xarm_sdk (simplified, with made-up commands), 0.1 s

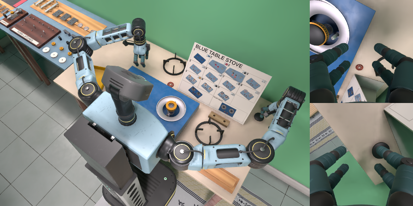R 536 -457 83, -2 6 -100, 51 86 4, 50, tips 19 -33 131, 19 33 131, -19 33 131, -19 -33 131. L 430 246 162, -1 0 -100, 92 39 -1, 43, tips 19 29 131, 19 -30 131, -19 -29 131, -19 29 131. Base. Camera -208 -353 1120, 41 34 -85, 60 -80 -3
right.set_servo_cartesian([535.6, -457.4, 83.3, 177.5, -2.5, 149.6])
right.set_gripper_position(380)
right.move_thumb(18.8, -33.1, 130.9)
right.move_index(18.6, 33.0, 130.8)
right.move_middle(-18.6, 33.0, 131.1)
right.move_ring(-18.6, -32.7, 131.1)
left.set_servo_cartesian([430.4, 245.9, 161.8, -179.2, -0.1, 113.2])
left.set_gripper_position(326)
left.move_thumb(18.8, 29.2, 130.7)
left.move_index(18.6, -29.8, 130.6)
left.move_middle(-18.6, -29.3, 131.1)
left.move_ring(-18.6, 29.0, 130.9)
base.move(0.0, 0.0, 0.0)

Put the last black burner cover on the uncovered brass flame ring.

right.set_servo_cartesian([572.1, -438.1, 57.3, 177.5, -1.9, 148.1])
right.set_gripper_position(377)
right.move_thumb(18.8, -33.4, 131.1)
right.move_index(18.6, 32.7, 130.8)
right.move_middle(-18.6, 32.9, 131.2)
right.move_ring(-18.6, -33.2, 131.1)
left.set_servo_cartesian([483.5, 256.2, 164.7, -180.2, -0.1, 117.2])
left.set_gripper_position(332)
left.move_thumb(18.8, 28.9, 130.7)
left.move_index(18.6, -29.7, 130.8)
left.move_middle(-18.6, -29.4, 131.1)
left.move_ring(-18.6, 29.2, 130.9)
base.move(0.0, 0.2, 0.0)
